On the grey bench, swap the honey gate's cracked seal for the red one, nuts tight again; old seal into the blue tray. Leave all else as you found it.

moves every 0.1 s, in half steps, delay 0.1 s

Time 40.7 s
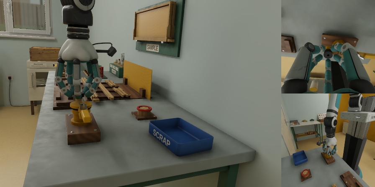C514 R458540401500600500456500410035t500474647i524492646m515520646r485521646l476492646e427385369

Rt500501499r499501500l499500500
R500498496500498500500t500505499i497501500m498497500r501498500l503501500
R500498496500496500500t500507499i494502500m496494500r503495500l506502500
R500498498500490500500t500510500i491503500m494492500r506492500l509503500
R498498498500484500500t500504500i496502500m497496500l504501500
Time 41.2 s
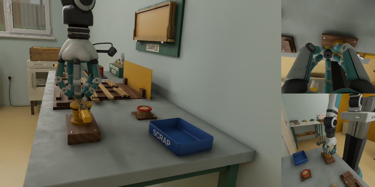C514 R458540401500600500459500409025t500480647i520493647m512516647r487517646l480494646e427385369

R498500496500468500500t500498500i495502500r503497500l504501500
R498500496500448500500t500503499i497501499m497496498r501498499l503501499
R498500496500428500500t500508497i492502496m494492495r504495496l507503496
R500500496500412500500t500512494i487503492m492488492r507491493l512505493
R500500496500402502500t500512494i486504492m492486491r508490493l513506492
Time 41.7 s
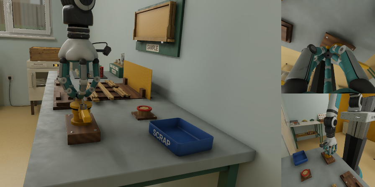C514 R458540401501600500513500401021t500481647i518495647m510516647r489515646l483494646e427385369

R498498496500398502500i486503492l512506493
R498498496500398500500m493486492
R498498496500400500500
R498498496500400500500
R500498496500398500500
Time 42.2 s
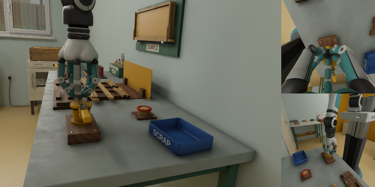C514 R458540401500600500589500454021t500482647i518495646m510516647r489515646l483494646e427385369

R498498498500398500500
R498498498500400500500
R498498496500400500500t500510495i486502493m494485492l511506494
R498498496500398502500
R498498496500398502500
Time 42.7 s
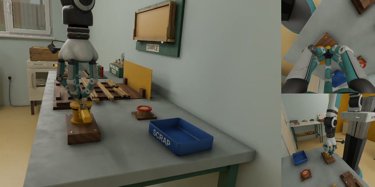C514 R458540401501600500593499538021t500482646i517495646m510516647r489515646l483495646e427385369

R498498496500398500500
R498498496500398500500
R498498498500400500500
R498498496500400500500
R498498496500398500500
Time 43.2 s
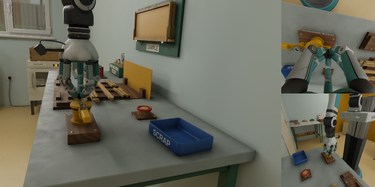C514 R458540401500600500512500599021t500481647i517494646m511515647r490515646l483495646e427385369

R498498496500398500500
R498498496500400500500
R498498496500400500500
R498498496500398500500i487503493r505489494
R498498496500398500500
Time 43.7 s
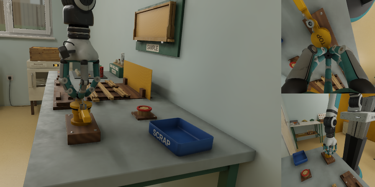C514 R458540401500600500425500566021t500481647i517494646m511515647r490515646l483495646e427385369

R498496496500406500500
R498492496500418500500
R498488496500434500500
R500484496500452500500
R500482498500468500500
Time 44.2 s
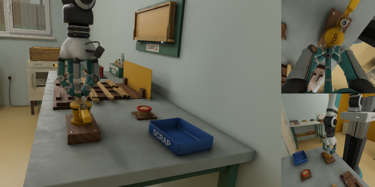C514 R457538400500600500400500502021t500481647i517494646m511515647r490515646l483495646e426384368

R500480500502482500500
R500486498500492500500
Ri487504493m494486492l512504493
hold
hold
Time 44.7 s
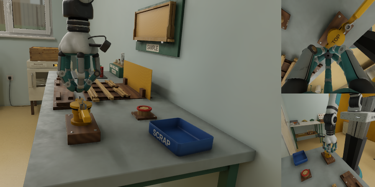C514 R458535401500600500400500493021t500481647i517494646m511515647r490515646l483495646e425382367

R509496507502522500500
R520496516502546500500
R529496525500570500500
R536496530500586500500
R542494535500592500500
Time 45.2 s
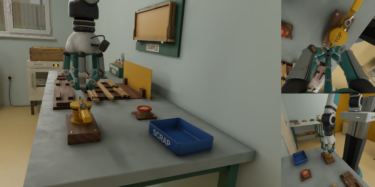C514 R463535405500600500406500533021t500481647i517494646m511515647r490515646l483495646e427385368

R549494539500594500500
R553500544500594498500
R553512544500594498500
R542532537502594500500
R533550528502594500500r504489494
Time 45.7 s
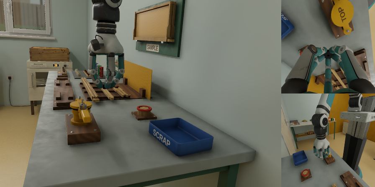C514 R478538418500600500475500597021t500481647i517494646m511515647r490515646l483495646e433395373

R520562516500594500500
R506566503500592500500
R500560498502578498500
R500550498502558498500
R498540498502532500500
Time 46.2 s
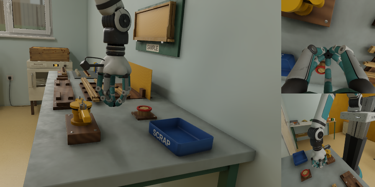C514 R480554421500600500545500589021t500481647i517494646m511515647r489515646l483494646e437410378

R498532496
R500522496
R500514496
R500506498
hold
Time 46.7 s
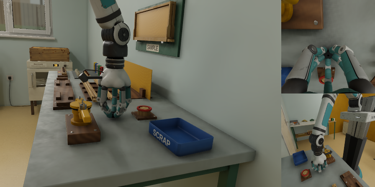C514 R480561421500600500553500585021t500481647i517494646m511515647r489515646l483494646e439415378

hold
Rt500509496i490503495m496489495r503492496l508503496
Rt500503499i496501499m499496499r501497499l503501499
Rt500499500i501500500m500501500r500501500l499500500
hold
Rt500499499m501501499r499501499
Ri501500499l499500499
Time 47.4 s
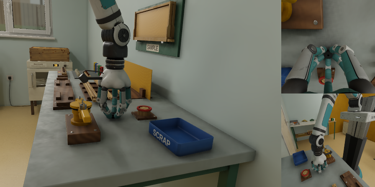C514 R480561421500600500553500585025t500479647i519494647m512517647r489516646l482494646e439415378

Rt500497500i503499500m502502500r498502500l497499500
Rt500496500i504498500m503503500r497503500l495499500
Rr498502500l497499500
Ri502499500r499501500l498499500
R500494498r499501501
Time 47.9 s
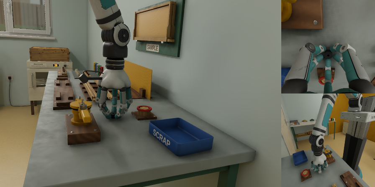C514 R480561421500600500553500585032t500475647i523492647m515520647r486519646l478493646e439415378

R500482498
R498466496l499500501
R498446496
R500430496
R497416488
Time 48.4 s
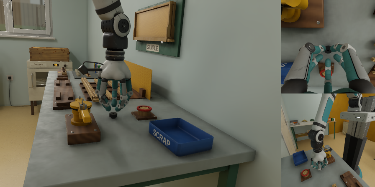C514 R480550420500600501553499585033t500475647i523492647m515520647r486519646l477492647e436406376

R491408477
R485412455498502500500
R479426438498504500500
R476450428
R476470428500502500500
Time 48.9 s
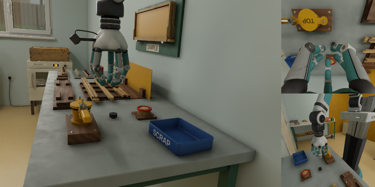C514 R475529406501600500555500584033t500475647i523492647m515520647r486519646l477492647e430386366

R479486438
R482494452500502502500
R491498473
hold
hold
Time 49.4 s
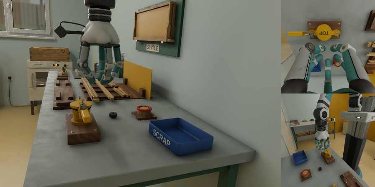C514 R472528398500600500556500583033t500475647i523492647m515520647r486519646l477492647e429381361

hold
Ri501500500r500501500l499500500
Rt500491503i513496504m505508503r495508503l487496504
Rt500470506i540487506m518525506r482525506l456486505
Rt500452504i573477493m528539504r472539504l433478496
Rt500447497i573477482m531542498r469542498l424475479
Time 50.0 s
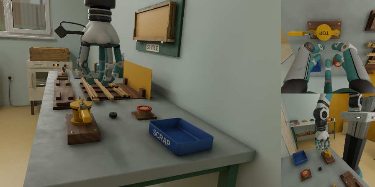C514 R472528398500600500556500583066t500458652i545485653m524533652r476533651l454485653e429381361

Ri550484481m524533494r476533494
Rt500478494
Ri512496491l489497491
Ri507498493
Rt500499500i505498495
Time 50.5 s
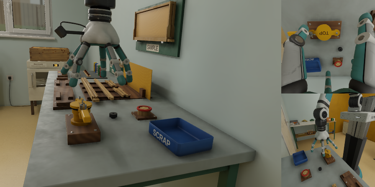C514 R472528398500600500556500583158t500409646i611464631m553572647r448572647l388464630e429381361

Rt500501501r499501500
R497498494t500507501m499498500r502498500
R497500490t500511500m496495500r504495500
R497500488t500511500m495493500r506492500
R494500485t500509499m494492499r506491499
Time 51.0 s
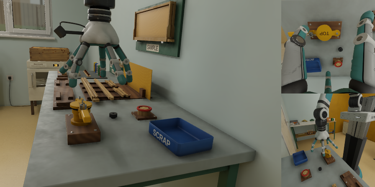C514 R472528397500600500556500583149t500419647i609464633m549567647r451567647l387464629e429380361

R494500481t500507500m494492500r506491500
R494500479t500506500m494492500r506491500
R491500475t500505500m494491500r506491500
R491500471t500505500m493491500r507491500
R490500469t500506500m494491500r507491500
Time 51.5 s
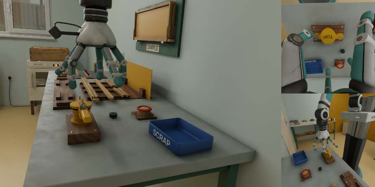C514 R470529392500600500556500583124t500428647i609464633m541556647r460555647l387464629e429379358

R488502467t500507500m493491500r507490500
R488502467t500508500m493491500r507490500
R488502467t500508500m493491500r507490500
R488502469t500508500m493491500r507490500
R491506473t500508500m493490500r507490500
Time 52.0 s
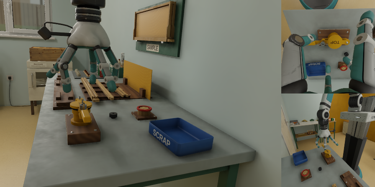C514 R467530384500600500556500583095t500439647i609464633m531543647r470542647l387464629e429377355

R493510477t500508500m493490500r507490500
R494512483t500509500m493490500r507490500
R497512488t500510500m493490500r507490500
R497512492t500511500m493490500r506492500
R498510496t500512500m496495500r503496500
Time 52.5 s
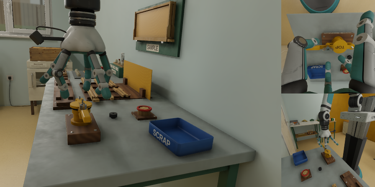C514 R466533379500600500556500583063t500452647i609464633m522530647r480528647l387464629e431378355

R500506498t500512500m497495500r502497500
R500504498t500512500
Rt500502499m498498499r502498499
Rt500506498i502499498m496495498r504495498l501500501
Rt500503500i504499496m499500500r501500500l500499500
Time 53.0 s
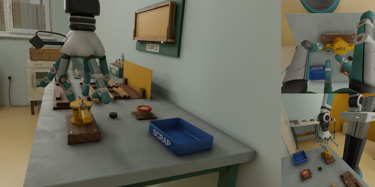C514 R466535379500600500556500583044t500466646i609464633m517523646r483523646l387464629e432379355

Rt500504499i503499497m498498499r501499499
Rt500508497i501500499m496495497r504495497l502501502
Rt500501500i503499498m501501500r499501500l499500499
Rr498502501l499500499
hold
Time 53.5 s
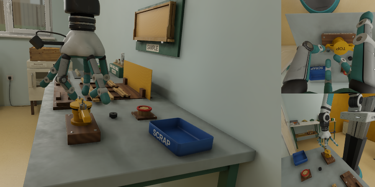C514 R466535379500600500556500583037t500472645i610464632m515521645r485521645l389464631e432379355

Rt500499501i503499497
Rr499501501l498499498
hold
hold
R499506508l499500499
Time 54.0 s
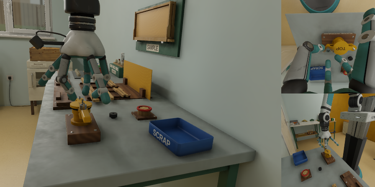C514 R466535380500600500556500583041t500471646i612463629m516523646r483523647l387463629e432379355

R498514518
R500524514500500498500
R502528502
R513518490500500500500l498499498
R526504485
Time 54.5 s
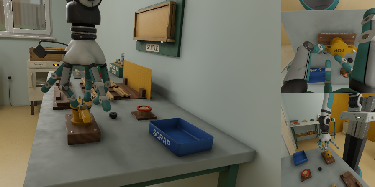C514 R467541382500600500555500583041t500471646i612463629m516523646r483523647l389464631e435384358

R533496492
R531496507l499500499
R525498523
R514498533
R498498532
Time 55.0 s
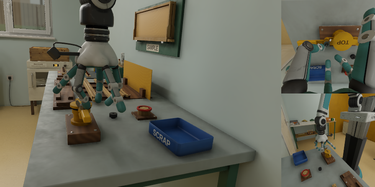C514 R474540386500600500556500583043t500469647i612463629m516523646r483523647l387463629e437387359

R481498528t500504499
R466498518
R460498504
R462498486
R469498473
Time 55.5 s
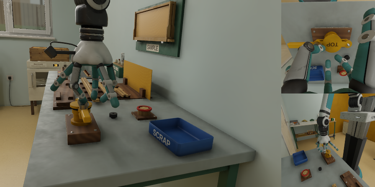C514 R468540389501600500555500583039t500475646i612463629m516523646r483523647l387463629e433385362

R484500462t500497501
R500500460t500496501
R516498466
R527498475t500496501
R533498492
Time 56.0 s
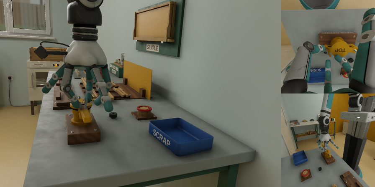C514 R469540381500600500556500583041t500471646i612463629m516523646r483523647l387463629e435384358

R533498508t500498501
R527496521
R515498528t500501500
R498498532t500503499
R483498532t500505499
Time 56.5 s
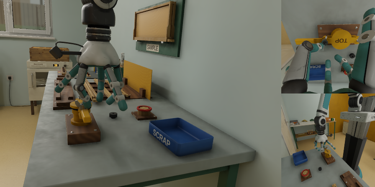C514 R474540387501600500555500583043t500468647i612463629m516523646r483523647l387463629e436387360

R466498520
R458498507t500503499
R460498488t500502499
R467498474
R482500464
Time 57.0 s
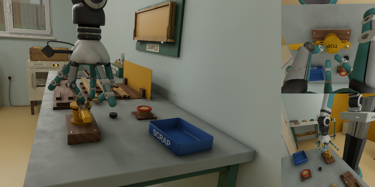C514 R466540387501600500555500583039t500475645i612463629m516523646r483523647l387463629e433384361

R498500460t500496501
R514498464
R527498473t500495502
R533498490
R533498506
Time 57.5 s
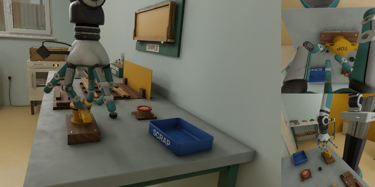C514 R470540381500600500556500583042t500470647i612463629m516523646r483523647l387463629e436384357

R527498521
R516498530
R500498532t500503499
R485498530
R468498520t500504498
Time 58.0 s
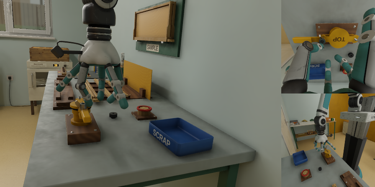C514 R474540388500600500555500583042t500470647i612463629m516523646r483523647l387463629e436386360

R459496509
R461498490t500502499
R467500476
R480500464t500498501
R496498460t500496502
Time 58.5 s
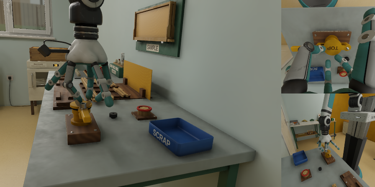C514 R465540386501600500555500583039t500475645i612463629m516523646r483523647l387463629e433384361

R514498464t500495502
R527498473
R533498488t500496502
R533498504t500498501
R528498519
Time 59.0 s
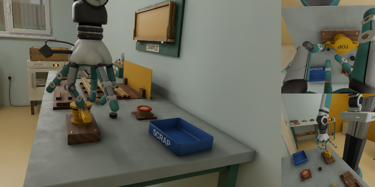C514 R473539382500600500556500583044t500468648i612463629m516523646r483523647l387463629e436384357

R517498528t500501499
R502498534t500503499
R485498532t500505498
R468498522t500505498
R459498509t500503499
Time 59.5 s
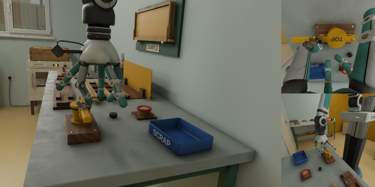C514 R472539389500600500555500583042t500471647i612463629m516523646r483523647l387463629e434386361

R461498490
R465498478
R478500466
R494500460t500497501
R512498462t500496502
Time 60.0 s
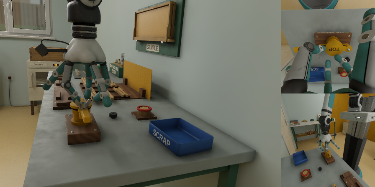C514 R465539384501600500555500583039t500474645i612463629m516523646r483523647l387463629e433383360

R525498471
R533498486t500496502
R530498499
R506500499t500499500
R477504491t500501499
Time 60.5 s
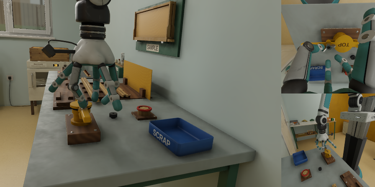C514 R471540381500600500556500583042t500470648i612463629m516523646r483523647l387463629e436384357

R466504488
R473500489
R483500494
R494500497
hold
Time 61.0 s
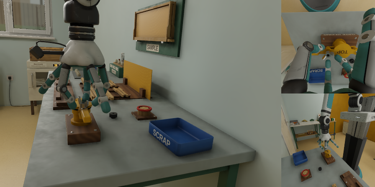C514 R466540379500600500556500583042t500471647i612463629m516523646r483523647l387463629e434383357

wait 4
Rt500504500m499498501r502497500
Rt500505500m498497501r503496500
Rt500505500m497496500r503496500
Rt500505500m497495500r503496500
Rt500505500m496495500r503496500
Rt500505500m497496500r503496500
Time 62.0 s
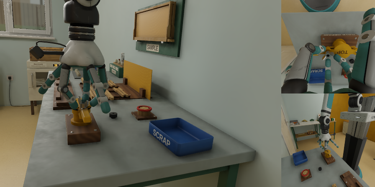C514 R466540379500600500556500583031t500477647i612463629m514519647r486519647l387463629e434383357

Rt500505500m496495500r504495500
Rt500505500m496495500r504495500
Rt500505500m496495500r504495500
Rt500505500m496495499r504495499
Rt500505500m497495499r504495499
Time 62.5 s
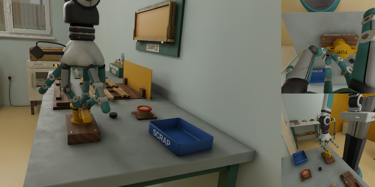C514 R466540379500600500556500583015t500485647i612463629m509512647r491513647l387463629e434383357

Rt500502498m498497498r502497498
Rt500505496i497501502m497495496r503495496l503501503
Rt500509494i494502505m495493495r505493495l506502505
R500498496500488500500i494502505l506502505
R500498496500464500500i494502505l506502505
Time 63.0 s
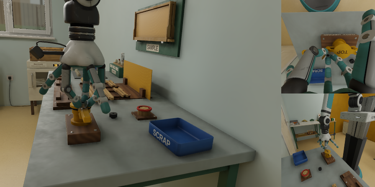C514 R466540379500600500552500585012t500486646i608465633m508511647r491512647l392465633e434383357

R498498496500446500500i494502505l506502505
R498498498500440500500i494502504l506502505
R500494498500454500500i494502504l506502504
R500486496500480500500i494502504l506502504
R500480496i494502504l506502504
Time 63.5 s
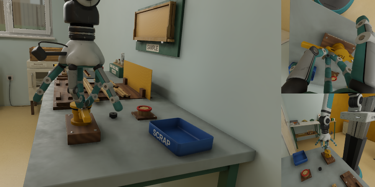C514 R466539379500600500514500599012t500486646i600467639m508511647r491512647l400468640e434382357

R500478498500500500500i493502504l507502504
R500482498i493502504
R498490498i493502504
Rl503501501
R500498498l503501501
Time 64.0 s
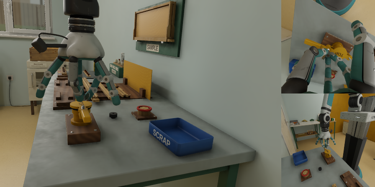C514 R466536379500600500514500599012t500486646i590470645m508511647r491512647l407470644e432380356

hold
R504488500500512500500l502501501
R508472503500532500500
R526468513502554500500
R547478527500574500500
